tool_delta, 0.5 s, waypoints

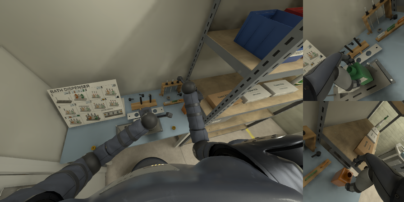R 283 587 416, 0 100 0, 91 0 41, 62, tips 15 9 125, 24 85 126, 7 85 126, -10 40 66, -21 39 59. L -18 605 287, 0 100 -1, 23 -1 -97, 46, tips 15 -16 124, 24 -77 126, 6 -77 125, -11 -43 56, -22 -42 51. Base. Camera 739, 0 82 57, 100 0 0

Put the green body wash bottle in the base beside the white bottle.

R500500500500500500501t500500500i500500500m500501500r500500500l500500500 L500501502500500500485t503467491i498517497m500518495r500500500l500500500
